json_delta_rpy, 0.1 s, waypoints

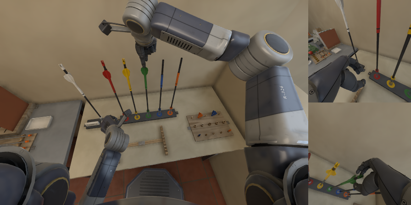R 542 63 493, 2 -2 -100, 100 6 2, 28, tips 15 25 125, 24 68 125, 6 68 125, -10 41 60, -22 41 54. L 386 214 217, 45 -10 -89, -42 -90 -11, 22, tips 16 -28 125, 24 -66 125, 7 -65 126, -10 -40 66, -21 -39 60. Base. Camera 106 3 790, 59 2 -81, 4 -100 0

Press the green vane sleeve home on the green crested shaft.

{"right": {"position": {"x": 0.0, "y": 0.0, "z": -16.0}, "rotation": {"roll": 1.2, "pitch": 0.9, "yaw": -1.4}, "grip": 0.32, "thumb": {"thumb_x": 0.1, "thumb_y": -1.6, "thumb_z": -0.1}, "index": {"index_x": 0.0, "index_y": 1.6, "index_z": 0.0}, "middle": {"middle_x": 0.0, "middle_y": 1.8, "middle_z": 0.0}, "ring": {"ring_x": 0.0, "ring_y": -2.1, "ring_z": 4.8}, "little": {"little_x": 0.3, "little_y": -0.9, "little_z": 4.8}}, "left": {"position": {"x": -0.4, "y": -0.4, "z": 0.0}, "rotation": {"roll": -0.3, "pitch": 0.5, "yaw": 0.0}, "grip": 0.24, "thumb": {"thumb_x": 0.1, "thumb_y": 0.1, "thumb_z": 0.0}, "index": {"index_x": -0.1, "index_y": -0.9, "index_z": 0.1}, "middle": {"middle_x": -0.8, "middle_y": -0.7, "middle_z": 0.1}, "ring": {"ring_x": 0.0, "ring_y": 0.0, "ring_z": 0.2}, "little": {"little_x": 0.7, "little_y": -0.2, "little_z": -0.7}}, "base": {"forward": 0.3, "left": 0.9, "turn_left": 0.0}}
